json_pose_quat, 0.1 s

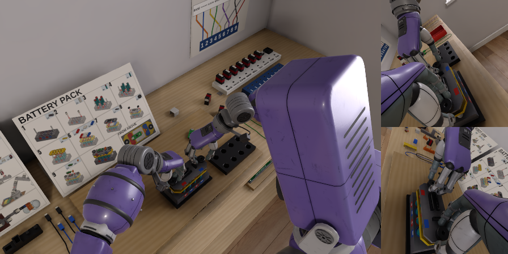R 478 -111 121, 0 -1 -100, 57 82 -1, 26, tips 15 26 124, 24 68 125, 6 67 125, -10 41 61. L 480 16 121, 0 1 -100, -7 100 1, 28, tips 15 -26 125, 24 -68 126, 6 -68 126, -10 -41 62. Base. Camera 108 333 889, 47 -49 -73, -70 -71 3
{"right": {"position": [0.478, -0.111, 0.121], "rotation": [0.000, 0.301, 0.954, -0.006], "gripper": 0.026, "thumb": [0.015, 0.026, 0.124], "index": [0.024, 0.068, 0.125], "middle": [0.006, 0.067, 0.125], "ring": [-0.010, 0.041, 0.061]}, "left": {"position": [0.480, 0.016, 0.121], "rotation": [0.001, 0.033, -0.999, -0.007], "gripper": 0.028, "thumb": [0.015, -0.026, 0.125], "index": [0.024, -0.068, 0.126], "middle": [0.006, -0.068, 0.126], "ring": [-0.010, -0.041, 0.062]}, "base": [0.000, 0.000, 0.000]}

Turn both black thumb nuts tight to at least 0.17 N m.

{"right": {"position": [0.479, -0.111, 0.121], "rotation": [0.000, 0.107, 0.994, 0.000], "ring": [-0.010, 0.040, 0.065]}, "left": {"position": [0.479, 0.015, 0.121], "rotation": [0.001, 0.242, -0.970, -0.002], "ring": [-0.010, -0.040, 0.064]}}
